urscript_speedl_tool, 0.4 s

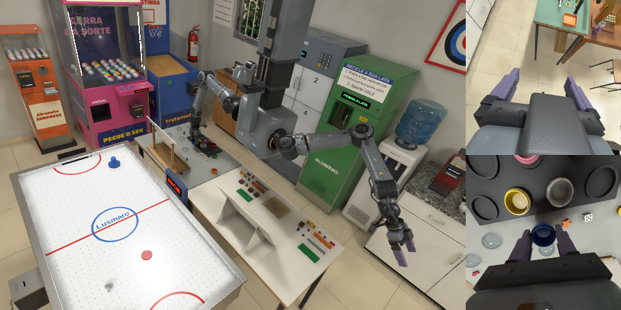R -157 1253 1817, 0 100 0, 64 -1 -77, 47. L 814 869 611, 47 71 -52, -74 0 -68, 94. Base. Camera 1322, 8 60 80, 99 -13 0

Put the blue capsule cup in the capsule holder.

speedl(in_tool([0.101, -0.203, -0.015, 0.00, 0.00, 0.00]), a=5) # right
rq_move(143) # right
speedl(in_tool([0.000, 0.000, 0.000, 0.00, 0.00, 0.00]), a=5) # left
rq_move(0) # left
set_base([0.000, 0.000, 0.000])
